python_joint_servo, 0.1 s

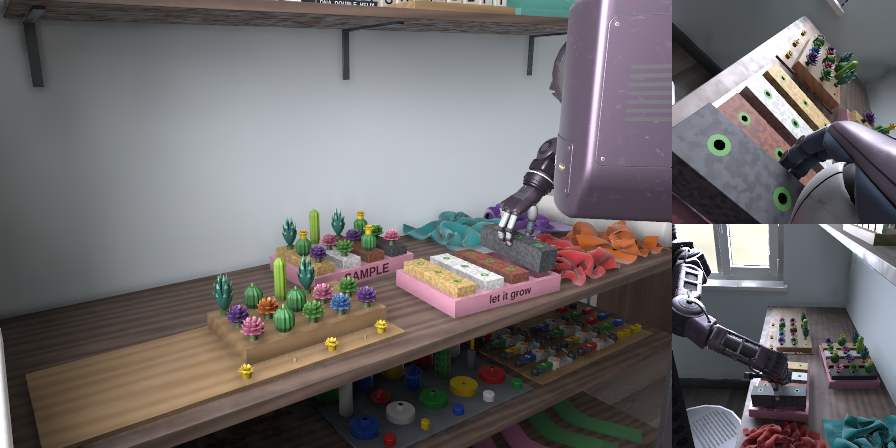R joints 107 126 -127 74 127 -67 -109, 133 -557 875, 6 -6 -100, 73 68 1, 43, tips 13 11 104, 19 66 105, 5 66 106, -8 36 47, -18 35 43. Torso joints 718. Base. Camera 198 674 1227, 26 -93 -26, -96 -27 -2
arm.servo_j([1.876, 2.191, -2.218, 1.294, 2.214, -1.174, -1.899])
arm.gripper.move(0.043)
arm.move_thumb(0.013, 0.011, 0.104)
arm.move_index(0.019, 0.066, 0.105)
arm.move_middle(0.005, 0.066, 0.106)
arm.move_ring(-0.008, 0.036, 0.047)
arm.move_little(-0.018, 0.035, 0.043)
torso.move(0.718)
base.move(0.000, 0.000, 0.000)

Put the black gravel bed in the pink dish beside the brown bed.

arm.servo_j([1.871, 2.192, -2.213, 1.302, 2.212, -1.171, -1.892])
arm.gripper.move(0.027)
arm.move_thumb(0.014, 0.035, 0.100)
arm.move_index(0.018, 0.054, 0.103)
arm.move_middle(0.005, 0.054, 0.102)
arm.move_ring(-0.009, 0.036, 0.047)
